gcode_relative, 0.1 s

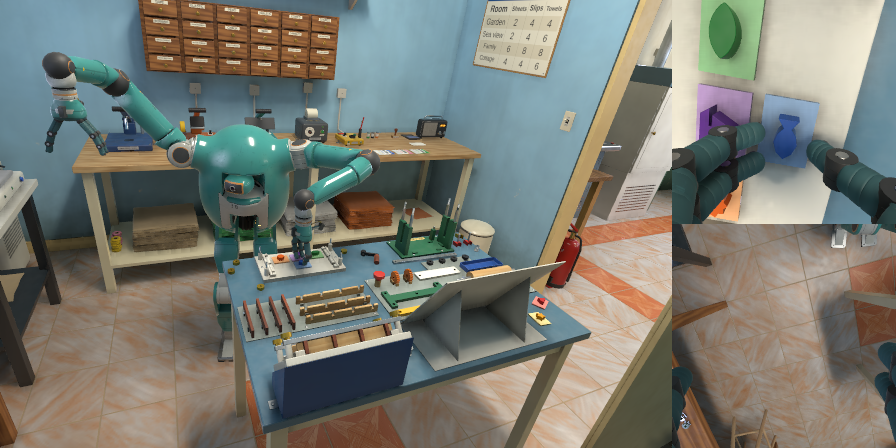R 373 -481 407, 0 0 -100, 0 100 0, 126, tips 0 -75 146, 12 74 147, -12 74 147. L 445 215 52, -5 2 -100, 95 32 -4, 29, tips 0 25 145, 12 -21 147, -12 -21 147. Base. Camera 1636 63 805, -87 19 -45, 17 98 9

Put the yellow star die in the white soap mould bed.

T2 G91 G1 X-0.2 Y0.2 Z15.0 A0.0 B0.0 C0.0 S29.0
